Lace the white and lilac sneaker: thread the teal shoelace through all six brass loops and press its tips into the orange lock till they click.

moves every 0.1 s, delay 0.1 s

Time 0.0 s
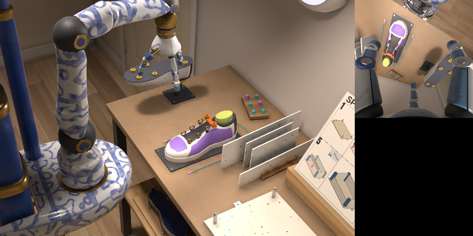C540 R496755608500600500457500590142t500418647i571541647m429541647e435687555

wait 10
R502502497t500506500i495497500m505497500
R503503494t500512500i490494500m510494500
R504505491i490494500m510494500
R505506490500501500500t500509499i491495499m509495499
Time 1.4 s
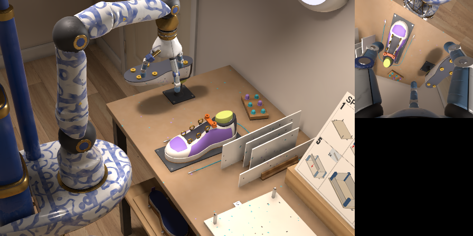C540 R497756606500600500457500590131t500427647i564537647m436537647e435687555

R506507489t500506500i491495500m509495500
R507507488t500506500i490495500m510495500
R506507487500501500500t500506500i490494500m510494500
R506507488t500507500i490494500m510494500
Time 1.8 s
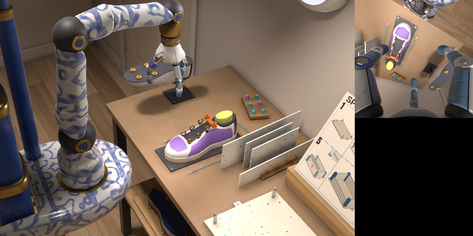C540 R500759602499600500458500591109t500435647i553531647m447531647e435687554

R506507488t500507500i490494500m510494500
R507507488t500508500i490494500m510494500
R506507488500501499500t500508500i490494496m510494496
R506507488t500509500i490494492m510494492
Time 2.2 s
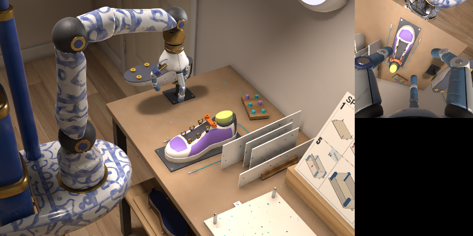C540 R503762597499600500459500591085t500444647i541524647m459524647e435687554

R506507488500501500500t500509500i490494489m510494489
R507507488t500509498i490494489m510494489
R506507488499501500500t500511493i490494493m510494493
R506507488t500512489i491495496m509495496
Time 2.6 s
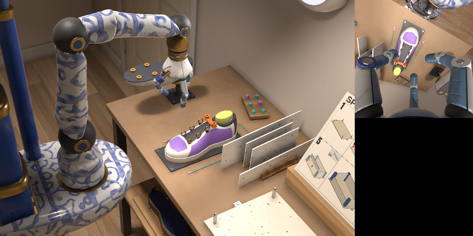C540 R505765592499600500460499592057t500455646i528516635m472516635e435687553

R506507488500501500500t500513488i492495499m508495499
R506507488t500511492i495497499m505497499
R506506488t500508496i495498500m505498500
R507506488500501499500t500506499i496498500m505498500
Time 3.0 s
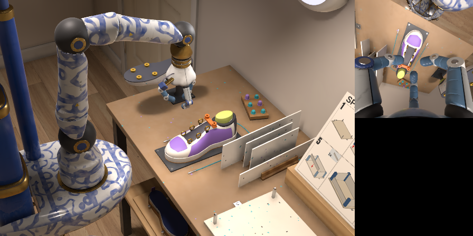C540 R508768587499600500461500592034t500470633i520511633m480511633e436687553

R506507488t500505500i496498500m504498500
R506507488t500505500
R506507488500501500500t500507500i499499500
R507507488
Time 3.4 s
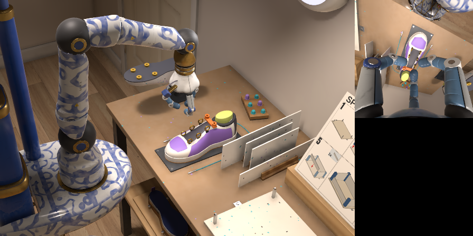C540 R511771582500600500462500592024t500477633i516509633m484509633e437687553

R506507488499501500500t500501499i498499499m501499499
R506507488t500503497i494496496m506496496
R506507488t500501500i500501500m499500500
R506507487500501500500i502501501m499501501
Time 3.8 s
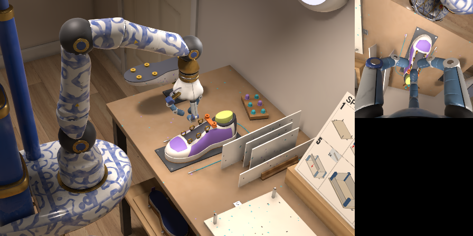C540 R514774577500600500463500593016t500481631i513507631m487507631e439687553

R506507488i503502502m497502502
R506507488
R506508488500501499500
R506509489
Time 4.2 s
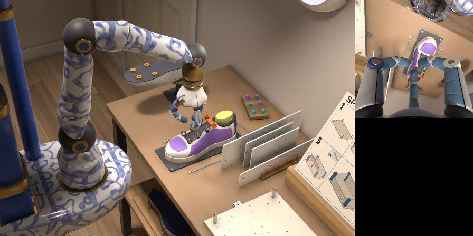C540 R516777572499600500464500593020t500482633i515509632m485509632e442687553

R506513492
R506517495
R506523498
R506526500
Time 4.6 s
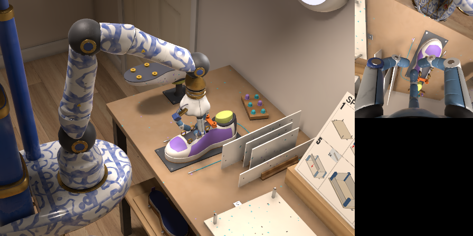C540 R519784569500600500465500594020t500482633i515509632m485509632e445688554

R506529502
R505530503
R505530503
R505529503
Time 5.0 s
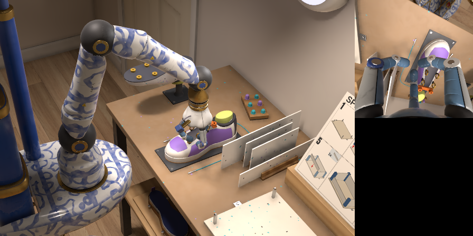C540 R521796570500600500465500594020t500482633i515509632m485509632e453689556

R505530502
R505530502
R505529502
R505527503
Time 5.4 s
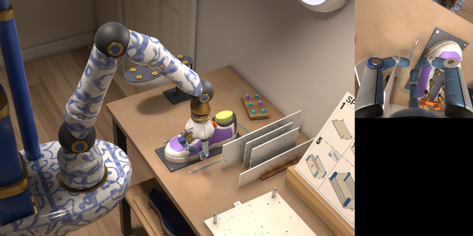C540 R523809571500600500465500594020t500482633i515509632m485509632e461693558

R504523502
R503518502
R501510501
hold
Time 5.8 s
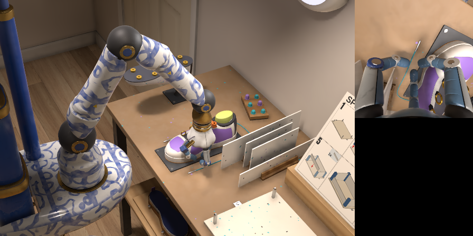C540 R525818572500600500465500594020t500482633i515509632m485509632e469696560

hold
hold
hold
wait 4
R501508500500497500500
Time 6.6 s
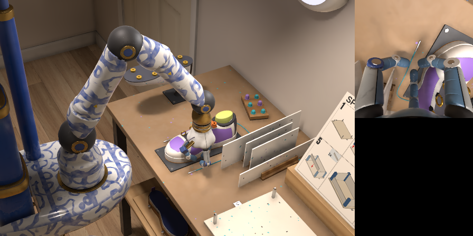C540 R525818572500600500465500594020t500482633i515509632m485509632e469696560

R501516500500493501500
R501520500500492501500
R501519500500492500500
R501516500500495499500
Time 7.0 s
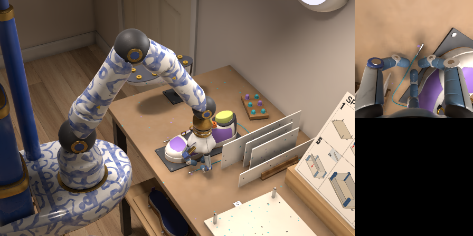C540 R525824572499600500457500590020t500482633i515509632m485509632e474699561

R500513500500497500500
R500509500
R500506500
R500505500
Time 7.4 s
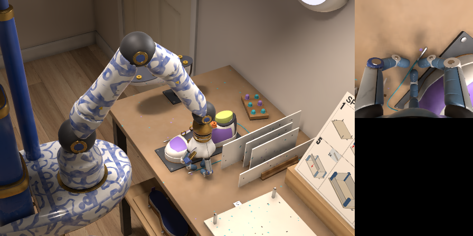C540 R525829572499600500453500588019t500482632i515509632m485509632e477701561

Ri501500501m499500501
hold
Rt500500502i501500502m499500502
hold
R500503500
R500502499t500502502i499499502m501499502
Rt500504501i497498501m503498501
Rt500504500i496497500m504497500
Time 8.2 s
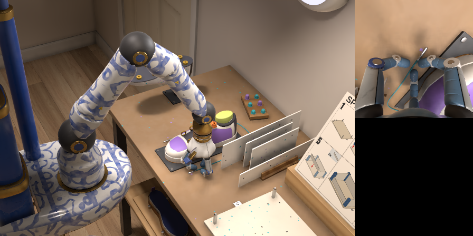C540 R525829572500600500453500588018t500483633i515509633m485509633e477701561

R499503500t500504500i496497500m504497500
Rt500504500i496497500m504497500
Ri496498501m504498501
Rt500504501i496498501m504498501
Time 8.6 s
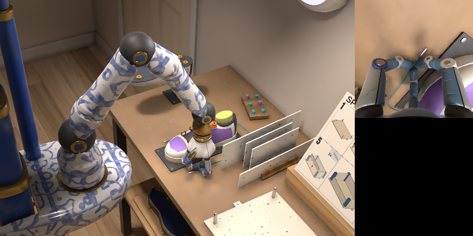C540 R525829572499600500453500588007t500489632i510506632m490505632e477701561

Rt500504501i496498501m504498501
Rt500504501i496498501m504498501
Rt500505500i496498500m504498500
Rt500503500i495497500m505497500
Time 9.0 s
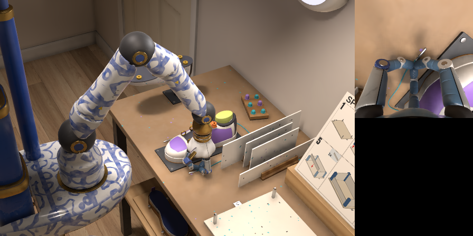C540 R525828572500600500453500588000t500492633i507504633m493504633e477701561

Rt500502498i497498498m503498498
Rt500506496i492495494m508495494
Rt500510493i488493490m512493490
R500504500t500511493i487492489m513492489
